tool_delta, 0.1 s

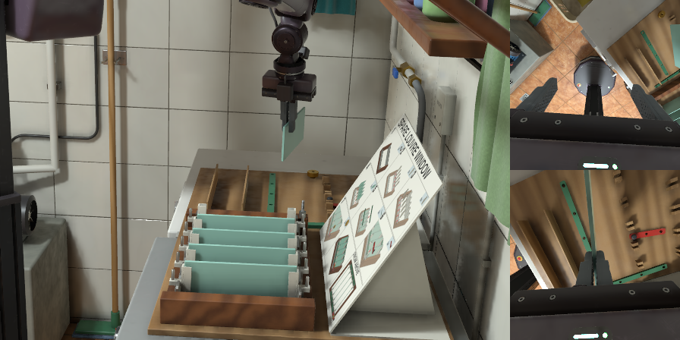R 94 479 1750, 5 99 16, 96 0 -30, 4. L -143 190 2021, 0 100 0, 68 0 -74, 110. Base. Camera 669, 1 32 95, 100 -4 0

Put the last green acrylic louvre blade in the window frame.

R457505492507500458496 L500500500 B500500500
